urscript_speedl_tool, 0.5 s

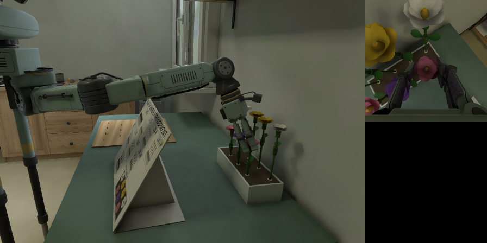R 221 288 688, 43 89 -18, -40 1 -92, 48. Base. Camera 465, 1 31 95, 100 -2 0

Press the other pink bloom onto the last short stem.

speedl(in_tool([-0.013, -0.001, 0.026, 0.00, 0.00, 0.00]), a=5)
rq_move(172)
set_base([0.000, 0.000, 0.000])
